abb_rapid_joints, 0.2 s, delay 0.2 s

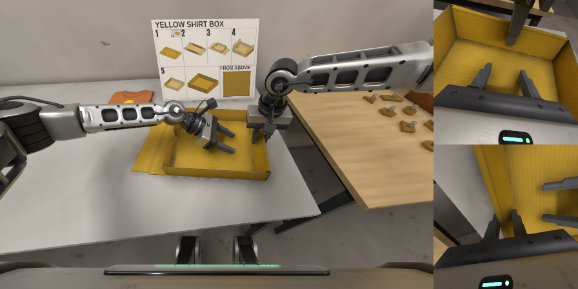R joints 101 37 -112 106 -86 73 -110, 423 -140 38, 0 0 -100, 6 100 0, 25. L joints 74 32 -98 94 -57 32 -60, 428 -48 18, -4 -82 -57, -100 5 0, 59. Torso joints 334. Base. Head 0 52. Camera 114 0 400, 62 0 -78, 0 -100 0
T_ROB_R: MoveAbsJ [101.1,36.8,-111.8,106.0,-85.5,73.1,-109.7], vmax, fine, tool0;
T_ROB_R: g_MoveTo 24.9;
T_ROB_L: MoveAbsJ [74.2,32.4,-97.5,94.0,-57.4,32.4,-59.8], vmax, fine, tool0;
T_ROB_L: g_MoveTo 59.0;
Set_torso [333.5];
Set_base [0.0,0.0,0.0];
Set_head [0.1,51.5];

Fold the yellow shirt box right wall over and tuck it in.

T_ROB_R: MoveAbsJ [99.2,35.8,-112.6,104.8,-86.7,71.9,-109.6], vmax, fine, tool0;
T_ROB_R: g_MoveTo 28.8;
T_ROB_L: MoveAbsJ [74.2,32.0,-98.2,93.5,-57.9,32.6,-59.5], vmax, fine, tool0;
Set_torso [332.5];
Set_base [0.2,0.1,0.0];
Set_head [0.2,51.5];
